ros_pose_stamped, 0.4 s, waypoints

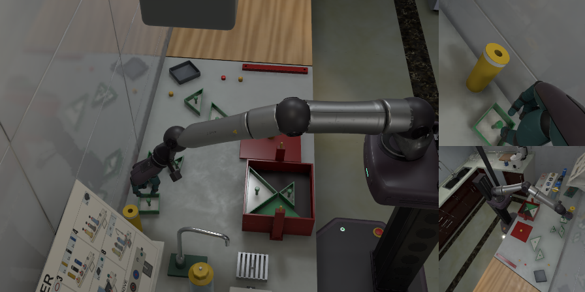R 811 130 71, 0 0 -100, 93 38 0, 10, tips 15 29 124, 15 65 125, 6 44 74, -10 40 66, -22 39 59. Base. Camera 482 1001 1363, 7 -64 -76, -99 -11 0
pose: {position: {x: 0.8107, y: 0.1300, z: 0.0712}, orientation: {x: 0.558, y: 0.830, z: -0.001, w: 0.002}}
gripper: {position: 0.0104}
thumb: {thumb_x: 0.0150, thumb_y: 0.0288, thumb_z: 0.1242}
index: {index_x: 0.0149, index_y: 0.0647, index_z: 0.1255}
middle: {middle_x: 0.0061, middle_y: 0.0436, middle_z: 0.0744}
ring: {ring_x: -0.0096, ring_y: 0.0403, ring_z: 0.0660}
little: {little_x: -0.0215, little_y: 0.0385, little_z: 0.0593}
base: {forward: 0.0000, left: 0.0000, turn_left: 0.000}

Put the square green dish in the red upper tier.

pose: {position: {x: 0.8109, y: 0.1280, z: 0.0372}, orientation: {x: 0.555, y: 0.832, z: 0.000, w: 0.002}}
gripper: {position: 0.0061}
thumb: {thumb_x: 0.0150, thumb_y: 0.0338, thumb_z: 0.1242}
index: {index_x: 0.0159, index_y: 0.0597, index_z: 0.1255}
middle: {middle_x: 0.0066, middle_y: 0.0439, middle_z: 0.0734}
ring: {ring_x: -0.0097, ring_y: 0.0403, ring_z: 0.0662}
little: {little_x: -0.0211, little_y: 0.0386, little_z: 0.0587}
base: {forward: -0.0001, left: 0.0002, turn_left: 0.000}
